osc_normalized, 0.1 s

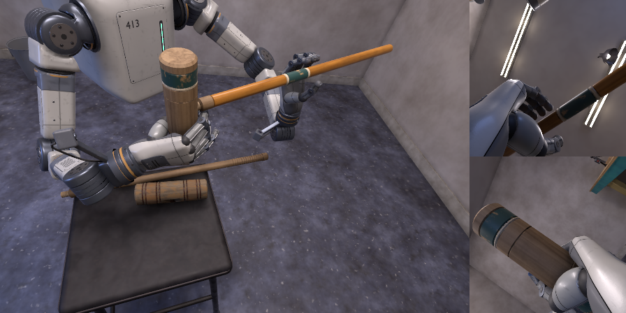R 397 -104 965, -28 92 27, 96 24 17, 3, tips 16 37 120, 20 63 123, 4 48 122, -13 55 121, -28 85 110. L 490 157 992, 60 -19 78, 76 -18 -63, 40, tips 15 -19 124, 21 -75 125, 4 -74 126, -13 -75 122, -28 -77 110. Camera 671 -355 1245, -38 56 -73, 75 66 12

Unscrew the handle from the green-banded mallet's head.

[0.000, 0.000, 0.000, 0.000, 0.000, 0.000, 1.00, 0.000, 0.000, 0.000, 0.000, 0.000, 0.000, 0.000, 0.000, 0.000, 0.000, 0.000, 0.000, 0.000, 0.000, 0.000, 0.000, 0.000, 0.000, 0.000, 0.000, 0.000, 0.38, 0.000, 0.000, 0.000, 0.000, 0.000, 0.000, 0.000, 0.000, 0.000, 0.000, 0.000, 0.000, 0.000, 0.000, 0.000]
